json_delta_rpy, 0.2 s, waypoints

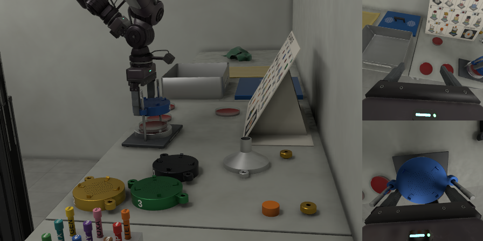R 377 -94 98, -2 0 -100, -35 -94 0, 108. L 377 256 239, 69 -12 -71, -18 -98 0, 95. Base. Camera 402 -1350 438, 6 95 -30, 100 -8 -5

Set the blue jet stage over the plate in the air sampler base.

{"right": {"position": {"x": -0.6, "y": -0.7, "z": -29.4}, "rotation": {"roll": 0.1, "pitch": -0.3, "yaw": 0.0}, "grip": 0.86}, "left": {"position": {"x": -0.3, "y": -0.2, "z": 0.2}}, "base": {"forward": -0.1, "left": 0.1, "turn_left": 0.0}}
